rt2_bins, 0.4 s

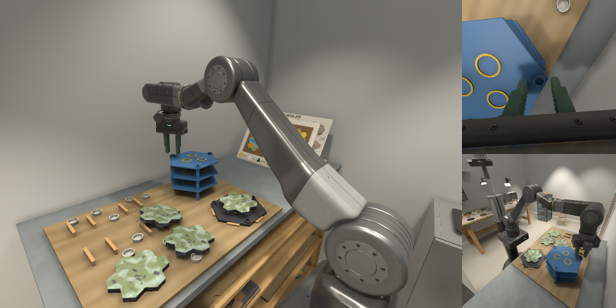R 770 8 177, 0 0 -100, 80 60 0, 33. Base. Camera -3 402 458, 70 -64 -32, -66 -75 5

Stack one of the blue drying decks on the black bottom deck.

0 128 129 119 128 128 128 254 128 128 128
